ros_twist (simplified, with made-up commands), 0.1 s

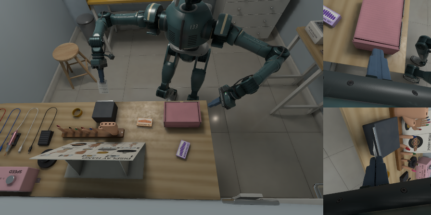R 526 -365 171, 61 21 -76, 72 25 65, 0. L 476 268 146, 24 -62 -75, -95 -31 -5, 0. Base. Camera 958 212 892, -45 -22 -87, -35 94 -5

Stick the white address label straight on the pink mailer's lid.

right_twist: {linear: {x: -0.005, y: 0.005, z: 0.007}, angular: {x: 0.00, y: 0.00, z: 0.00}}
right_gripper: {position: 0.000}
left_twist: {linear: {x: 0.000, y: 0.000, z: 0.000}, angular: {x: 0.00, y: 0.00, z: 0.00}}
left_gripper: {position: 0.000}
cmd_vel: {linear: {x: 0.000, y: 0.000}, angular: {z: 0.00}}
